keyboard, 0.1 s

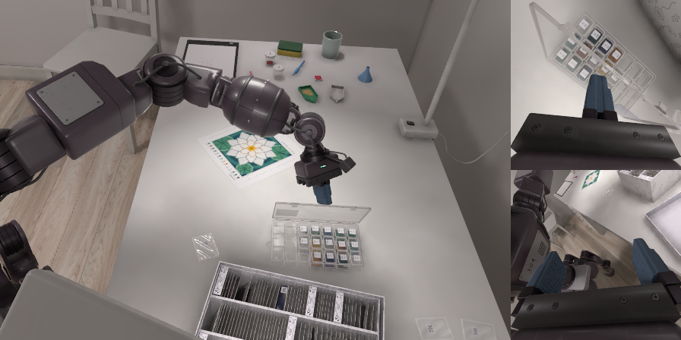R -420 628 105, 44 32 84, 75 39 -54, 94. L 202 797 712, 27 83 -49, -88 0 -47, 0. Camera 929, 3 70 71, 100 -5 0

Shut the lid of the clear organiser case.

L> a1 f12 s15
